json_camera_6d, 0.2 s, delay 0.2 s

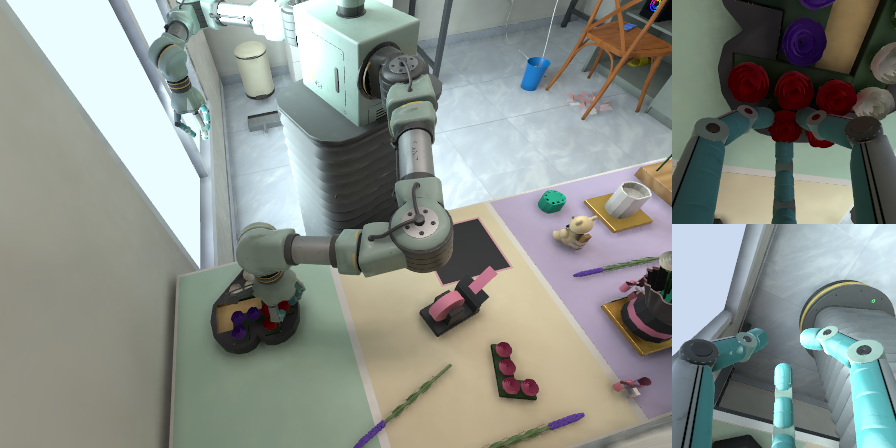R -429 -293 1081, 6 62 78, 99 -16 6, 34, tips 0 -25 147, 22 13 146, -22 12 146. L -124 187 792, 5 61 79, -82 -43 38, 24, tips 0 21 146, 17 -9 146, -18 -10 146. Base. Camera 791, -6 -62 -78
{"right": {"position": [-0.429, -0.293, 1.081], "rotation": [-0.159, -0.768, 0.621, 0.986, -0.159, 0.057], "gripper": 0.034, "thumb": [0.000, -0.025, 0.147], "index": [0.022, 0.013, 0.146], "middle": [-0.022, 0.012, 0.146]}, "left": {"position": [-0.124, 0.187, 0.792], "rotation": [-0.569, 0.668, -0.480, -0.821, -0.426, 0.380], "gripper": 0.024, "thumb": [0.000, 0.021, 0.146], "index": [0.017, -0.009, 0.146], "middle": [-0.018, -0.010, 0.146]}, "base": [0.000, 0.000, 0.000]}

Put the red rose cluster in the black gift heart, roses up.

{"right": {"position": [-0.429, -0.293, 1.081], "rotation": [-0.159, -0.767, 0.621, 0.986, -0.159, 0.057], "gripper": 0.035, "thumb": [0.000, -0.025, 0.147], "index": [0.022, 0.013, 0.146], "middle": [-0.022, 0.012, 0.146]}, "left": {"position": [-0.123, 0.190, 0.796], "rotation": [-0.569, 0.667, -0.481, -0.821, -0.426, 0.380], "gripper": 0.026, "thumb": [0.000, 0.023, 0.146], "index": [0.018, -0.010, 0.146], "middle": [-0.020, -0.011, 0.146]}, "base": [0.000, 0.000, 0.000]}
